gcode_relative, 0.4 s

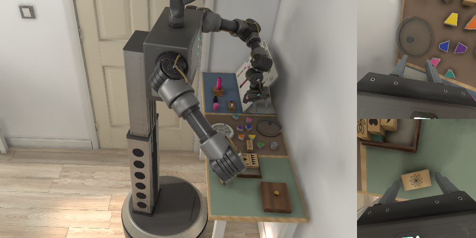R 333 -200 28, 26 16 -95, 52 -85 0, 92. L 481 247 113, 34 -1 -94, -93 -18 -33, 47. Base. Camera 315 -1300 1285, -14 75 -65, 98 21 3

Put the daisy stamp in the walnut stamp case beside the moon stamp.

T1 G91 G1 X-0.2 Y0.4 Z-0.9 A0.0 B0.0 C0.0 S51.7
